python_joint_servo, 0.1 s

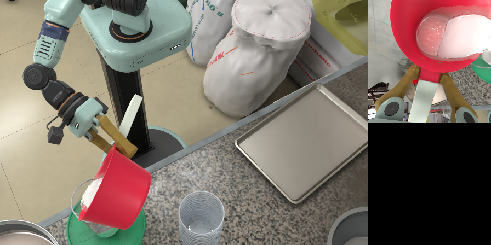R joints 54 38 87 77 67 -40, 448 -196 414, 85 36 -39, -28 -32 -91, 27. Torso joints 838. Camera 860 -296 1154, -47 27 -84, 50 86 0
arm.servo_j([0.949, 0.655, 1.526, 1.350, 1.171, -0.703])
arm.gripper.move(0.027)
torso.move(0.838)

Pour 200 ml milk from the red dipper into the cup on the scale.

arm.servo_j([0.963, 0.669, 1.532, 1.376, 1.197, -0.724])
arm.gripper.move(0.000)
